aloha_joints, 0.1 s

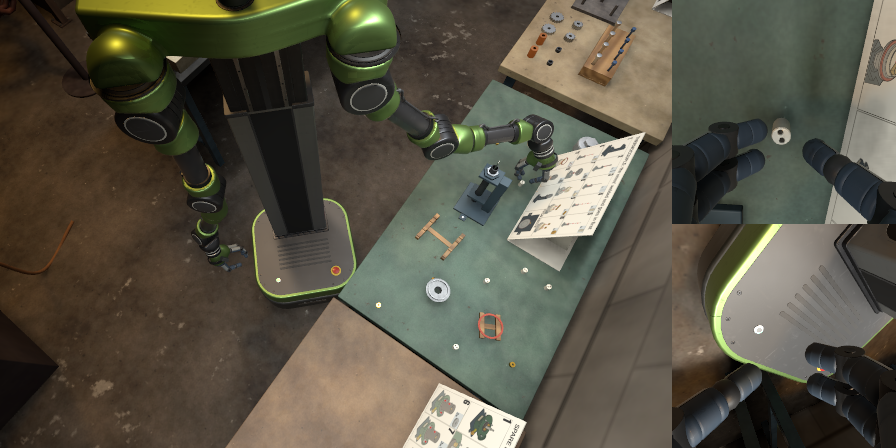R joints 101 -5 30 40 -41 95, 99 -253 465, -4 54 -84, -72 57 40, 29, tips 0 -24 145, 12 23 147, -12 23 146. L joints 94 33 52 34 -61 120, 91 841 794, 0 0 -100, 72 70 0, 24, tips 0 21 146, 12 -20 147, -12 -20 147. Torso joints 642. Base. Camera 694 78 2042, -40 5 -92, 16 99 -2
[1.641, 0.569, 0.905, 0.597, -1.061, 2.087, 0.19, 0.000, 0.021, 0.146, 0.012, -0.020, 0.147, -0.012, -0.020, 0.147, 1.769, -0.090, 0.528, 0.693, -0.707, 1.662, 0.23, 0.000, -0.024, 0.145, 0.012, 0.023, 0.147, -0.012, 0.023, 0.146, 0.642, 0.000, 0.000, 0.000]

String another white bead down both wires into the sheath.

[1.637, 0.580, 0.835, 0.616, -1.010, 2.051, 0.19, 0.000, 0.022, 0.146, 0.012, -0.019, 0.147, -0.012, -0.020, 0.147, 1.769, -0.091, 0.529, 0.693, -0.708, 1.662, 0.23, 0.000, -0.024, 0.145, 0.012, 0.023, 0.146, -0.012, 0.023, 0.146, 0.642, 0.000, 0.000, 0.000]
